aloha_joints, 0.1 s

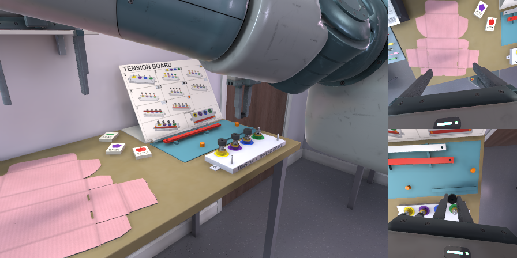R joints 88 40 -92 117 -94 88 -97, 533 -170 91, 1 0 -100, -10 -100 0, 27. L joints 138 74 -123 113 107 -98 36, 471 474 271, 0 0 -100, 0 -100 0, 128. Torso joints 667. Base. Camera -106 539 380, 75 -56 -35, -60 -80 0
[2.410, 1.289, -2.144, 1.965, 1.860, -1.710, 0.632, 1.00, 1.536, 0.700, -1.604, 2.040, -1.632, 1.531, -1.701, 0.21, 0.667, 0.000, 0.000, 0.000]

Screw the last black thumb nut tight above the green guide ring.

[2.401, 1.294, -2.149, 1.972, 1.850, -1.698, 0.633, 1.00, 1.522, 0.755, -1.615, 2.189, -1.647, 1.524, -2.190, 0.00, 0.674, 0.000, 0.000, 0.000]
